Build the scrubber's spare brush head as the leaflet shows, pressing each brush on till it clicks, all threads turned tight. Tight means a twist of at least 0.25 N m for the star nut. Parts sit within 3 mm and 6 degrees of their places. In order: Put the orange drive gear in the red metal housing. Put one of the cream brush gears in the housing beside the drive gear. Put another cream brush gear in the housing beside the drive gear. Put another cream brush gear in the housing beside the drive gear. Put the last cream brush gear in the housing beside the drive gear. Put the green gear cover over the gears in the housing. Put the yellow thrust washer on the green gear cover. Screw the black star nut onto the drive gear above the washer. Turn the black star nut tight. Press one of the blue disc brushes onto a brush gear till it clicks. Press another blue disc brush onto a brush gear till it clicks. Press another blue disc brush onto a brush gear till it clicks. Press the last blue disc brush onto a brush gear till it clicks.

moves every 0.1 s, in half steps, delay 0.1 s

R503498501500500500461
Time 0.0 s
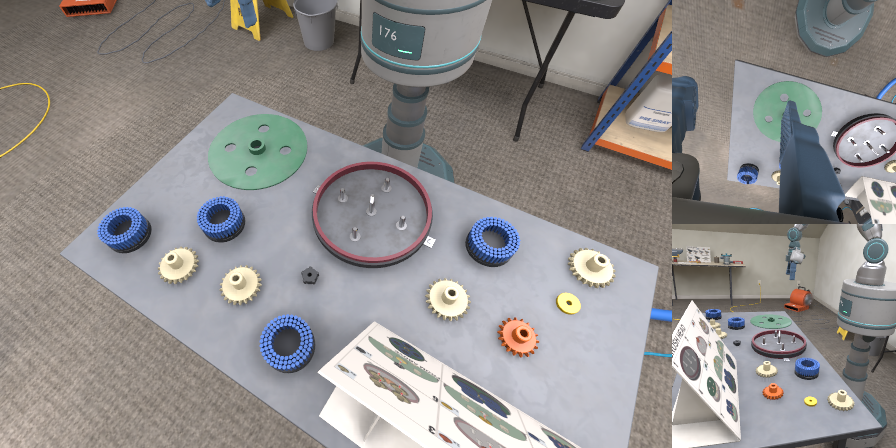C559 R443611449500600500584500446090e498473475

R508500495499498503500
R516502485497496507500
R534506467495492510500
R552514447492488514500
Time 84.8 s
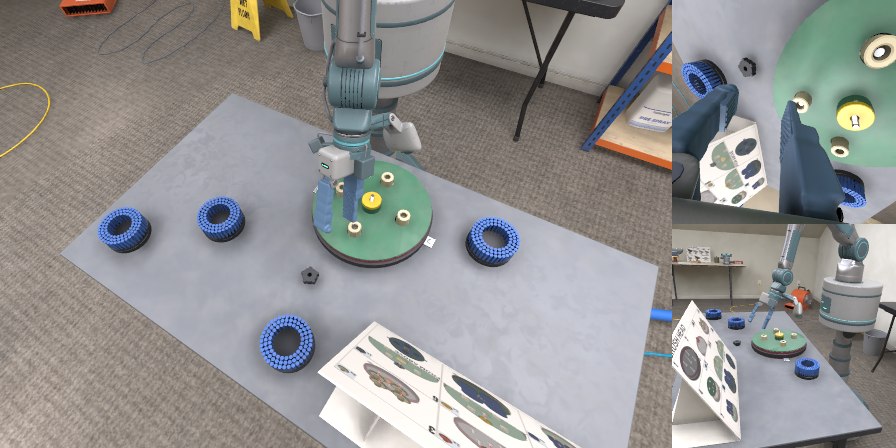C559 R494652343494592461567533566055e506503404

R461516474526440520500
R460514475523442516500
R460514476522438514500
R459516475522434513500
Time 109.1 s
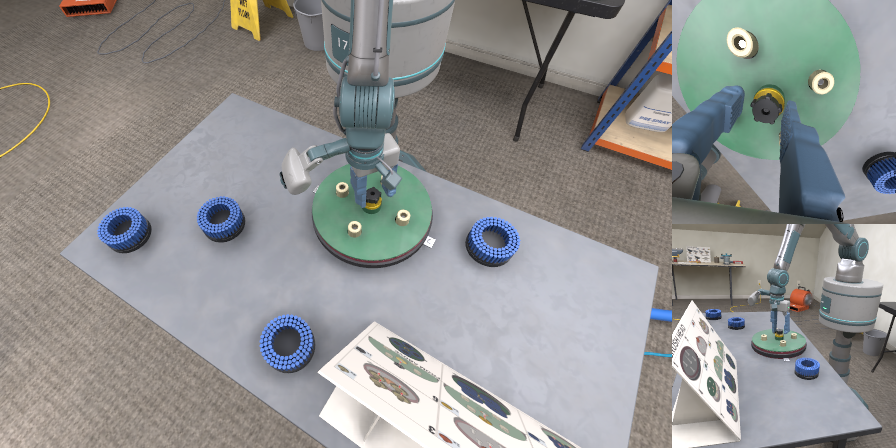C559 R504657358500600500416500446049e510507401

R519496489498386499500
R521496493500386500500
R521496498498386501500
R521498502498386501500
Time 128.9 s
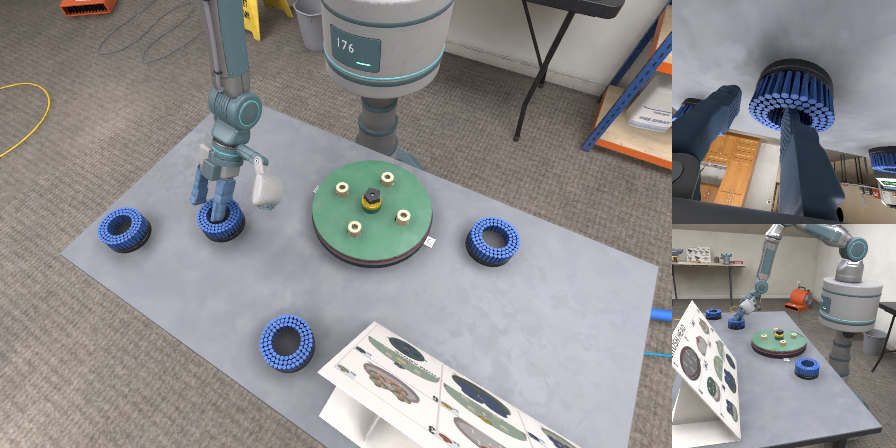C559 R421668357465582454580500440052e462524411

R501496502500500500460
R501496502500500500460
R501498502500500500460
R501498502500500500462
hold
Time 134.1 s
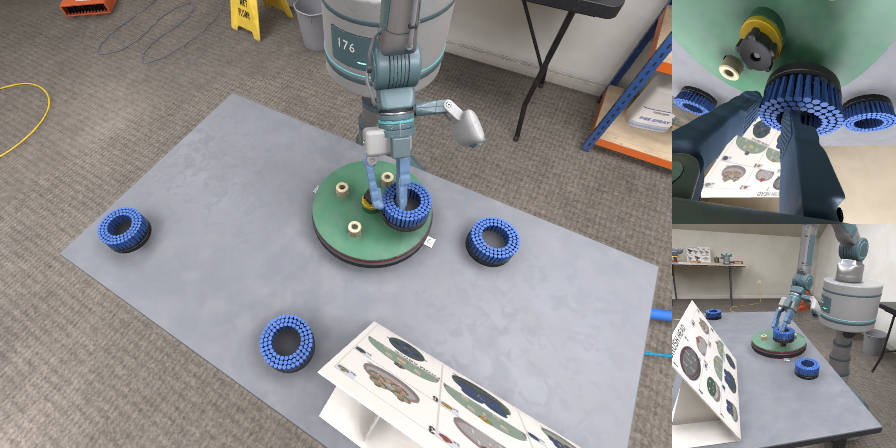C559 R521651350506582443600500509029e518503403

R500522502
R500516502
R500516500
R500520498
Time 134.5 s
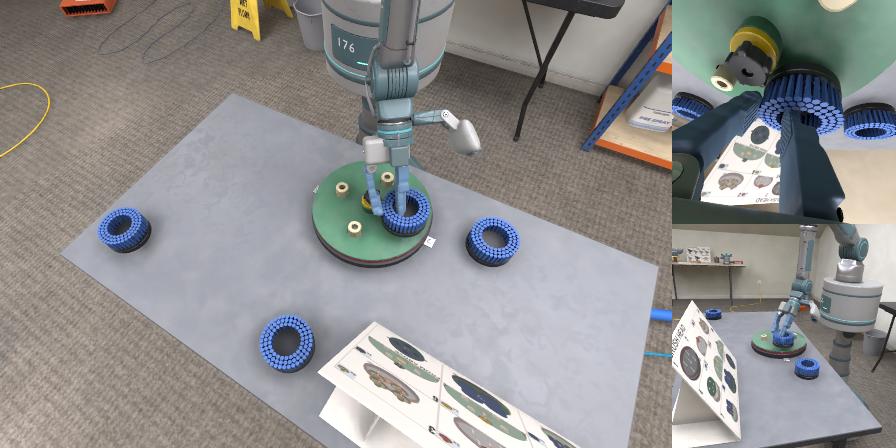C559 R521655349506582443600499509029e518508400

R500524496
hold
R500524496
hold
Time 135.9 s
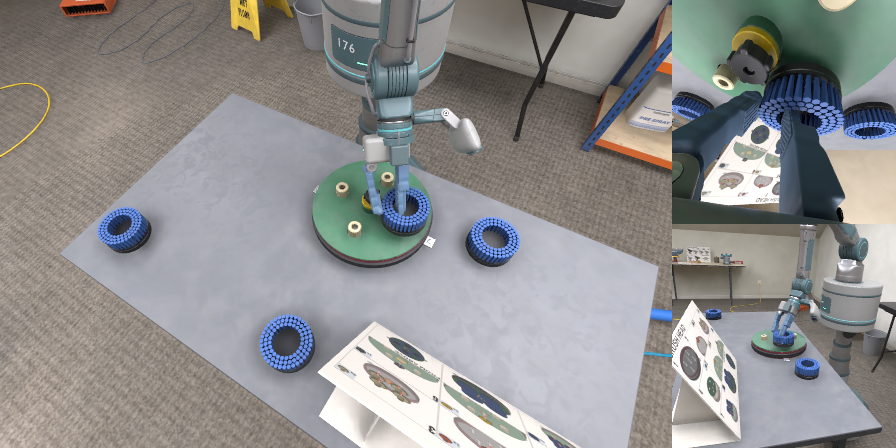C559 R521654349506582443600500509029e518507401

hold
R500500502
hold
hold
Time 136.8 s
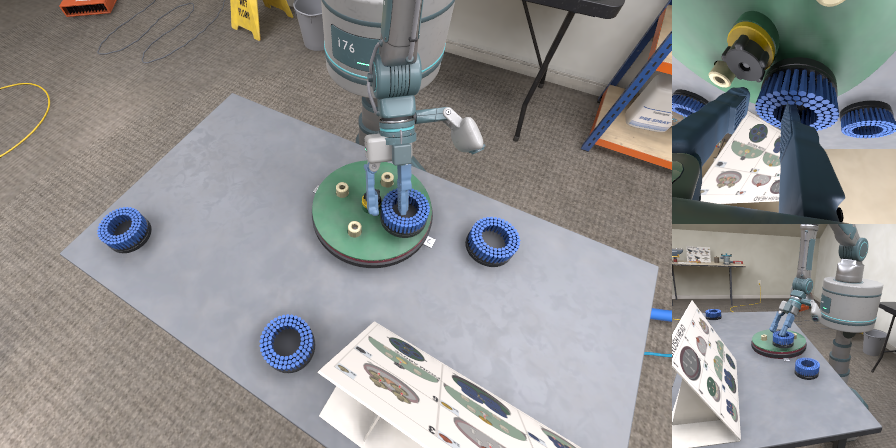C559 R522652349506582443599500510043e519505402

R528448499500494500500
R553452494500492500500
R578464489500488500500
R595476485500486500500
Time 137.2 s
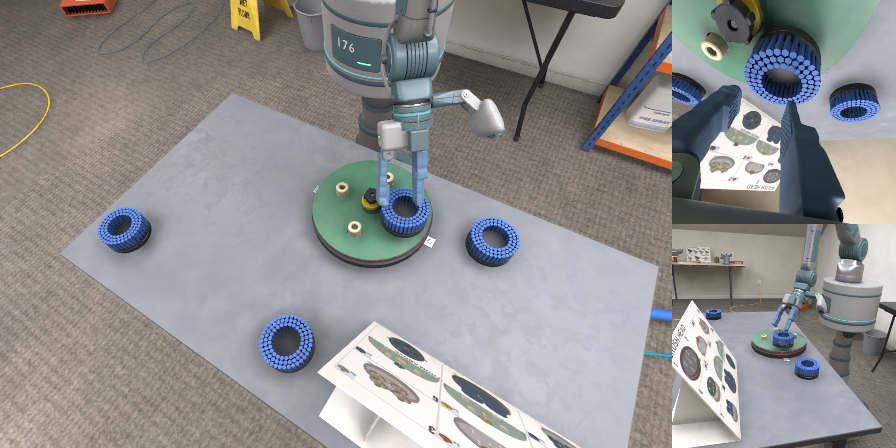C559 R530644348508582444599500515052e523498406

R600496484498486500500
R599516484498486500500
R595536486500486500500
R590544487500488500500
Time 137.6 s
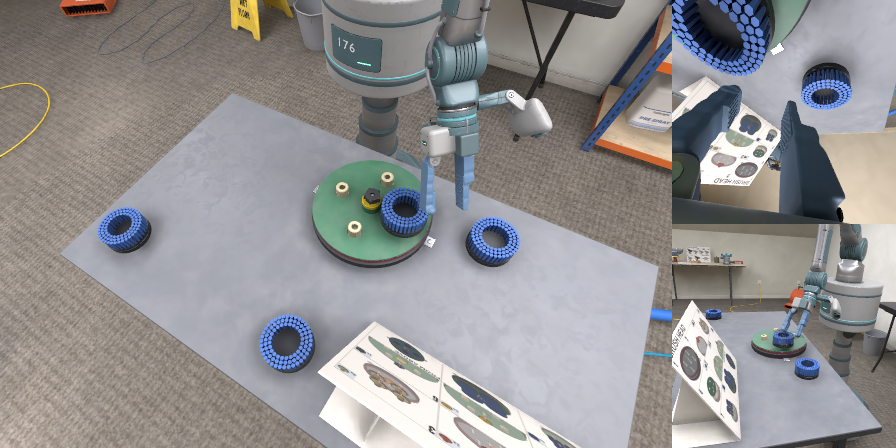C559 R553646344514582445597501526052e539502406

R579546491499490498500
R569542493499492498500
R548532494498494499500
R530520497500496500500
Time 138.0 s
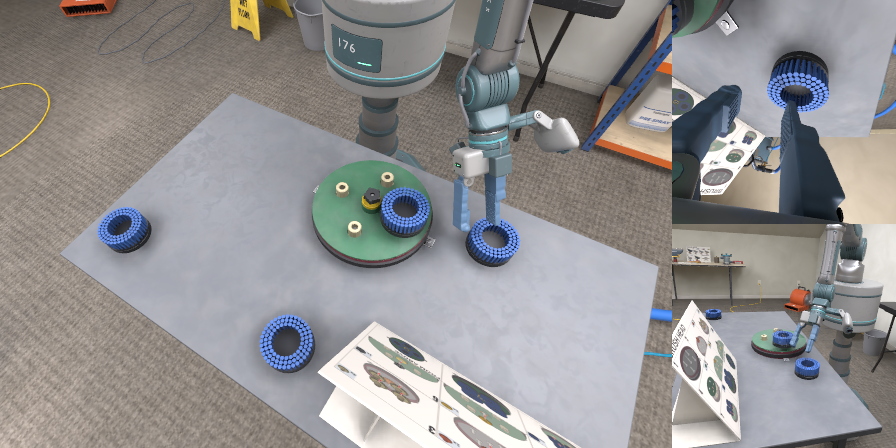C559 R568656341517582445595501531052e548511403

hold
hold
R499496502
hold
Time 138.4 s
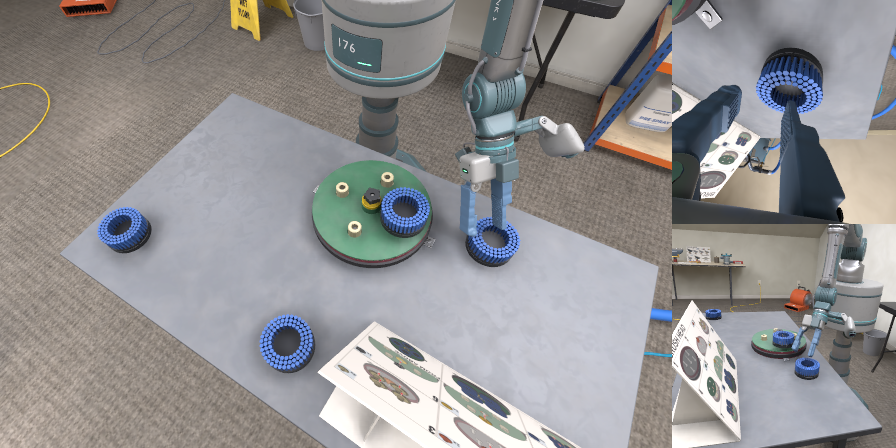C559 R569657341518582446595500532052e549512402

R501498503
hold
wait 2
R499506497
R497518490
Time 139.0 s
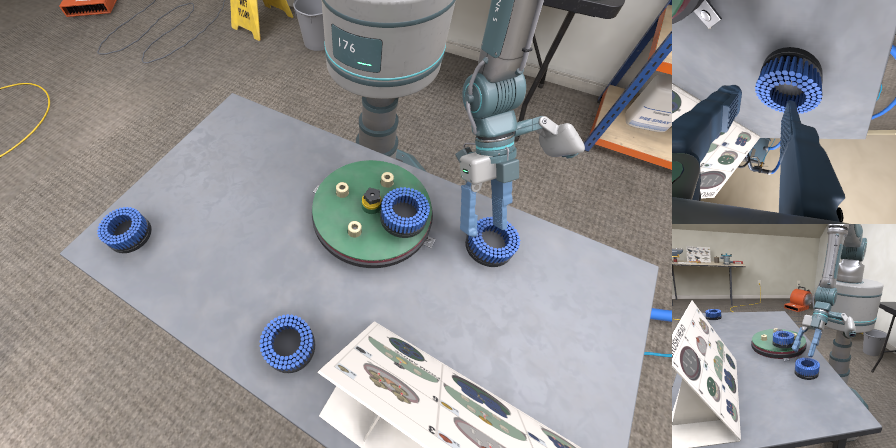C559 R570657341518582446595500532052e549513402

R498534487
R500540487498500499500
R500538494
R501526496
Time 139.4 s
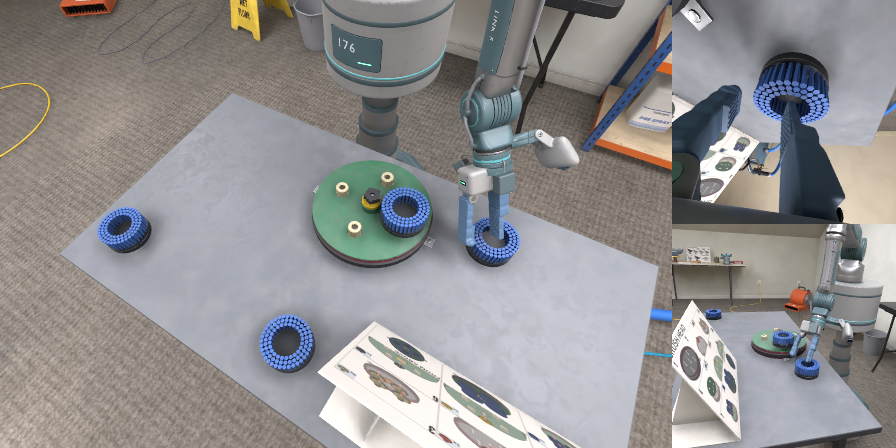C559 R570665338518582446595500532052e550521398

R500512500
hold
hold
R499496502500500500460
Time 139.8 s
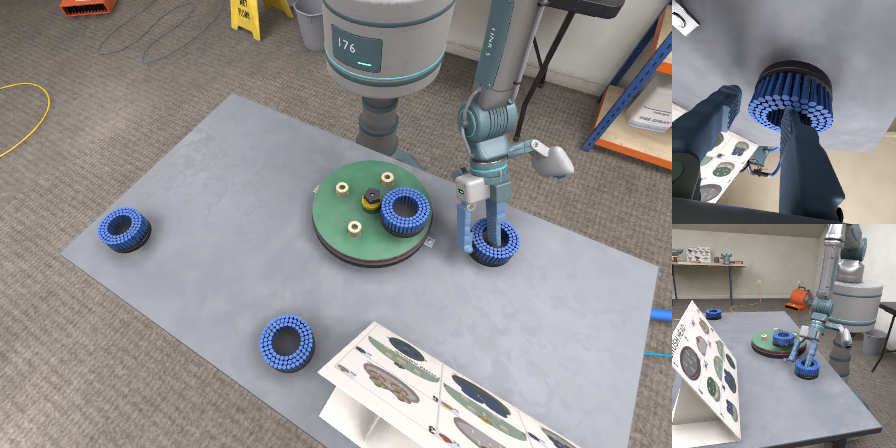C559 R570668338518582445595500532052e550523398

R499496502500500500460
R499496502500500500460
R499498504500500500467
hold
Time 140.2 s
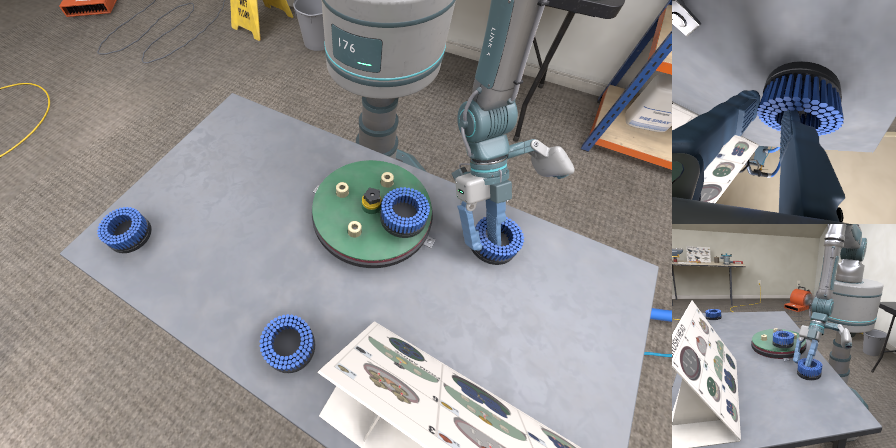C559 R570668338518582446595500532031e550523398

hold
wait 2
R499484502
R497468503500498500500
R486442510500492500500
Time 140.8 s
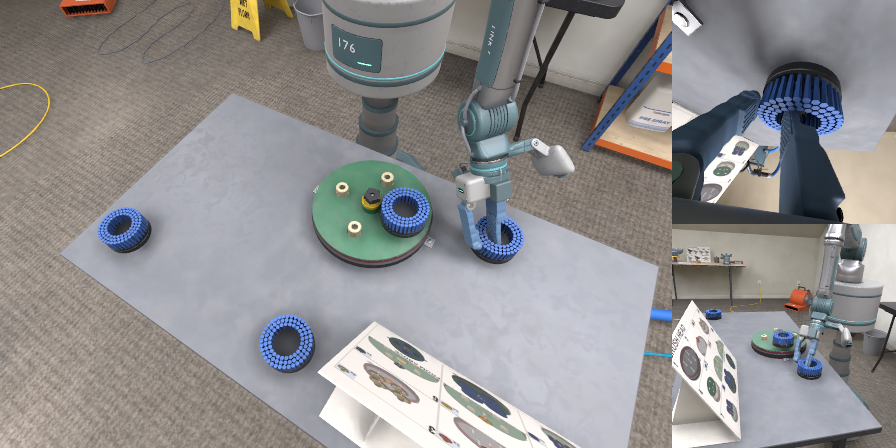C559 R569665338518582446595500532030e549520399

R471424524500486500500
R451420535500478500500
R436426546500474500500
R424436551500482500500
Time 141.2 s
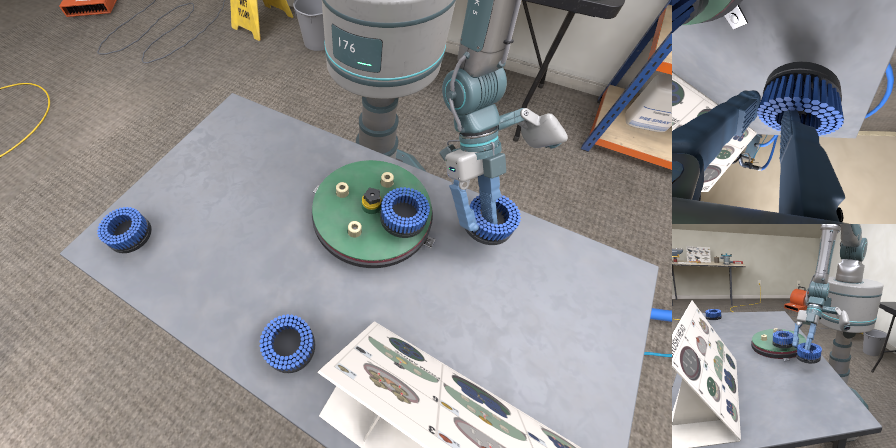C559 R560650344526582449589500546030e538505403

R418444554
R413458557500506500500
R409470559500514500500
R406482561500518500500
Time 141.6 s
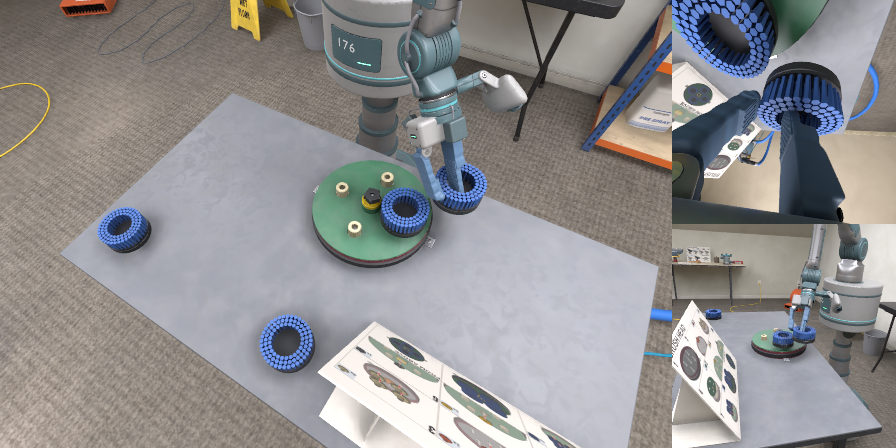C559 R543641356526582448590500544030e525495409

R405492560500520500500
R410502558500520500500
R420506552500518500500
R441506538502514501500
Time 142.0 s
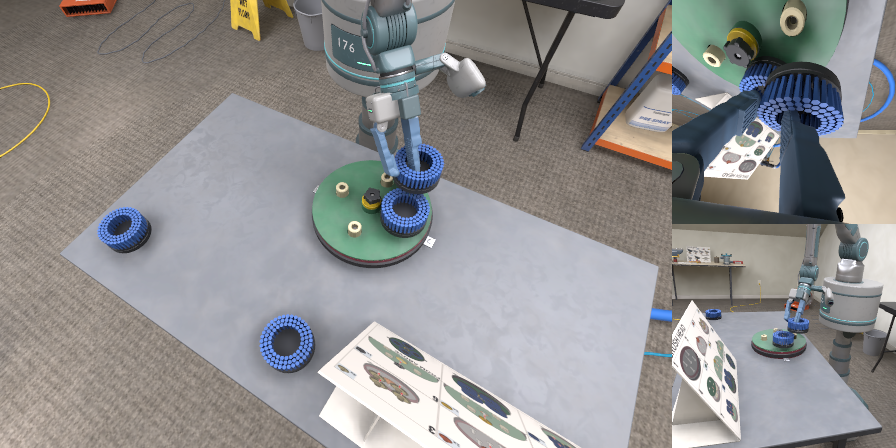C559 R524641367519581445595499532030e513493411

R464504526501510503500
R483502514
hold
hold
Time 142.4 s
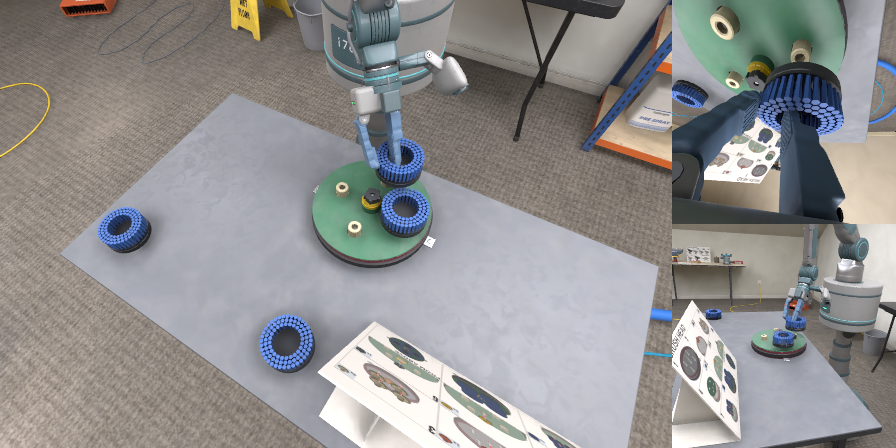C559 R519642370516582445596500528030e510494411

hold
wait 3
R493500508499500498500
R488504513
R480512519
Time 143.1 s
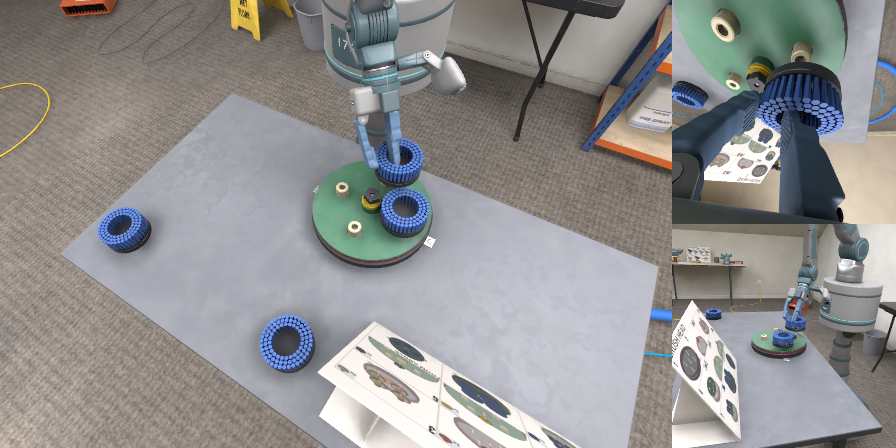C559 R518642371516582445596500528030e509494410

R477520521
R483528516
R493534508
R499536504
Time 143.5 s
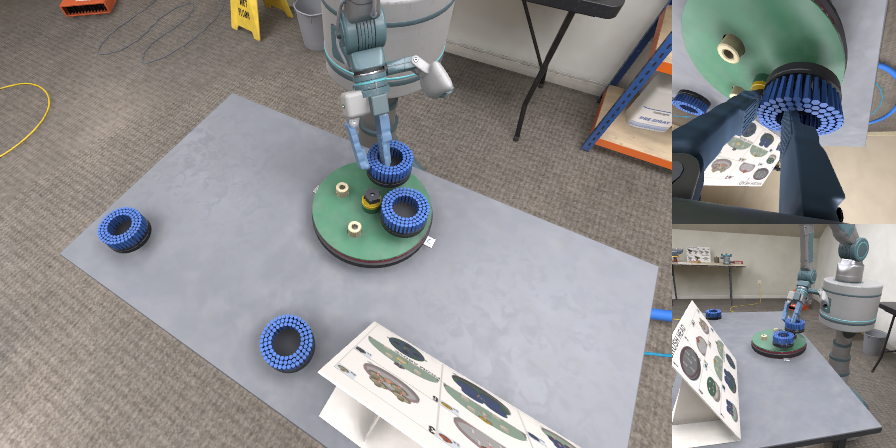C559 R515647374517581444596499528030e504499407

R499534502
R499526502
R499520502
R500516500
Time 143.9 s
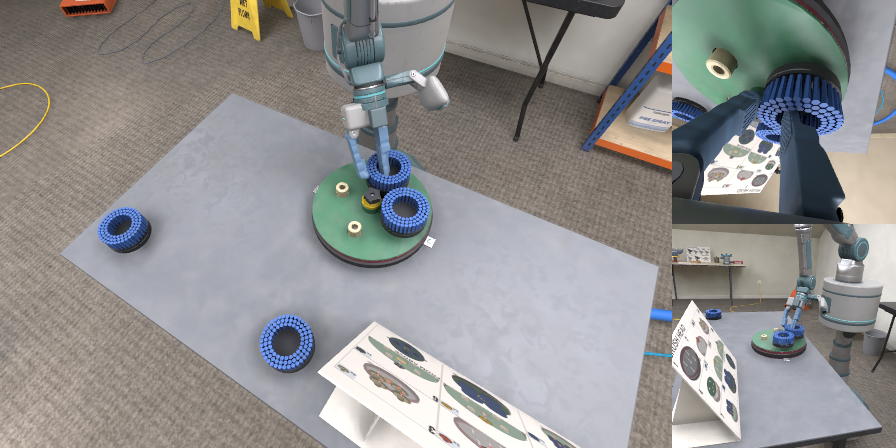C559 R515655374517582445596499528030e503508402

R501516498
R501520496
R502526494
hold
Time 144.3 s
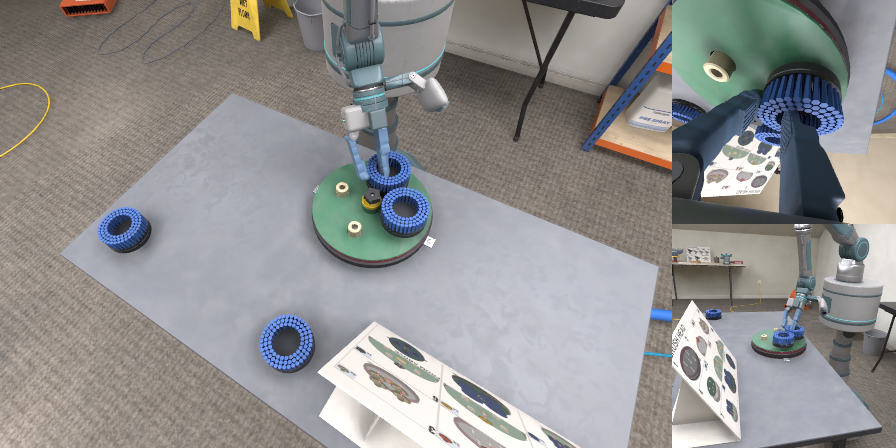C559 R515655374517582445596499528030e503508401

hold
R501512498
R499500502
R499490502
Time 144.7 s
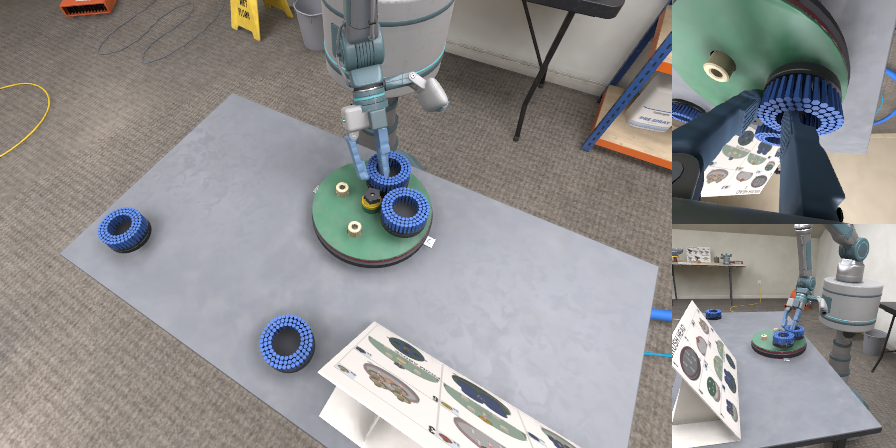C559 R515655374517582445596499528030e503508401

R499486504
R499484504
hold
hold
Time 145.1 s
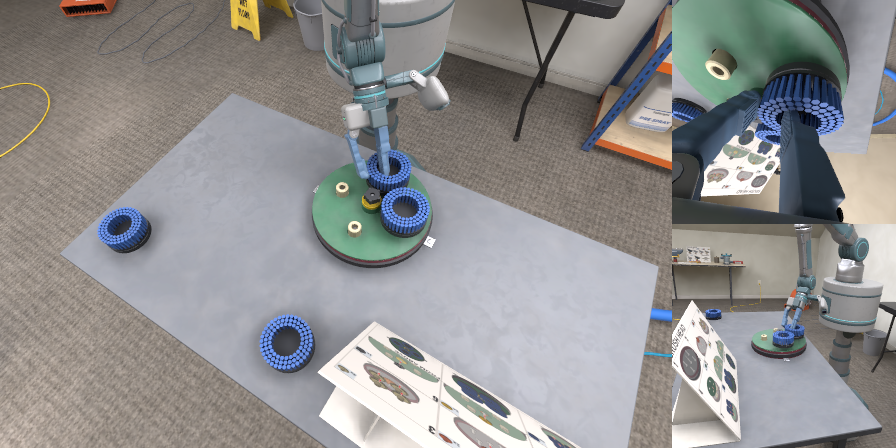C559 R515654374516582445596499528030e503506402

R499498502
R499504502496500499512
R499506502
hold
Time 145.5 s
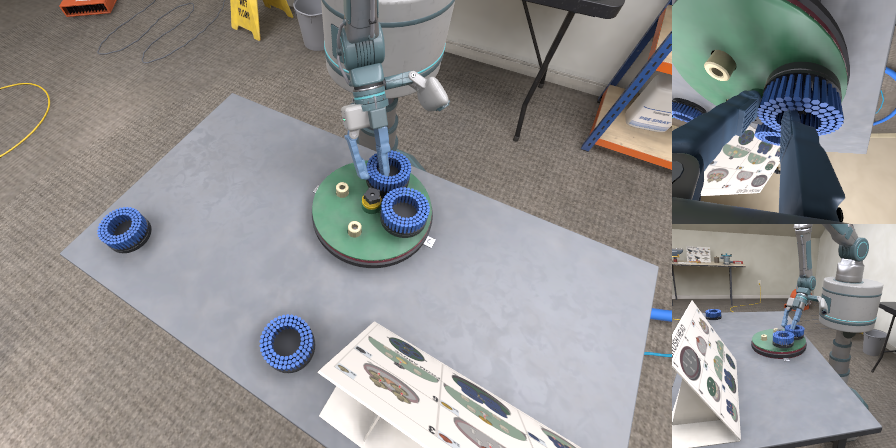C559 R515655374517581444596499528030e503507402

hold
R499498502
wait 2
R505490504500498500500
R511482505
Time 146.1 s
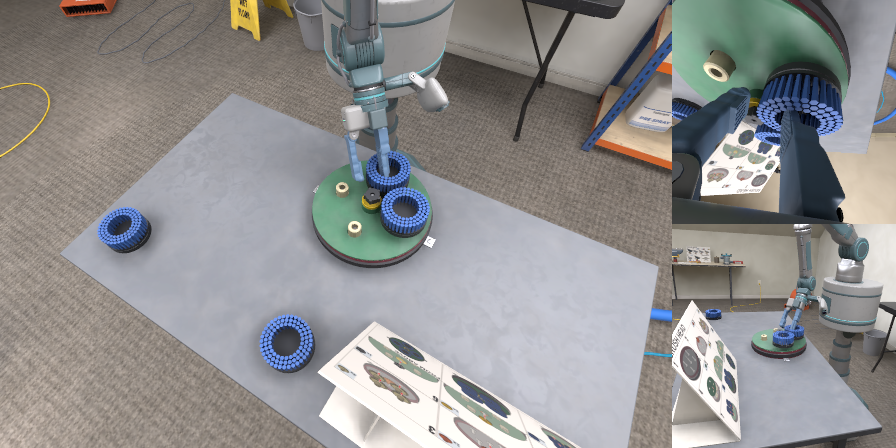C559 R515655374517581444596499528042e503508402

R509466505
R497456503500504500509
R468458501500516500500
R439470495500530500500
